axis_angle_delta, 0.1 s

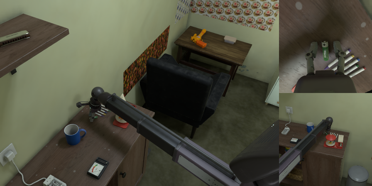R 800 536 18, -1 29 -96, 100 4 0, 36. Camera -245 597 1163, 70 -24 -67, -29 -96 5

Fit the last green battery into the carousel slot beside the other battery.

position: 0.0 -0.3 0.0; rotation: 0.00 0.00 1.00 0.8; gripper: 2.4
